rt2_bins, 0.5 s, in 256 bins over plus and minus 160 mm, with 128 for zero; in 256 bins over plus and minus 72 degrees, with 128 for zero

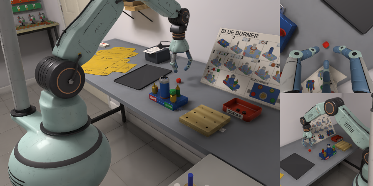R 579 -48 941, -1 0 -100, 100 2 -1, 44, tips 0 -30 147, 26 15 147, -26 15 146. Base. Camera -367 -664 1404, 64 61 -46, 65 -75 -9

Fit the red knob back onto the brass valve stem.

0 125 129 109 127 128 93 175 128 128 128 128 128 128 128 128 128 128 128 128
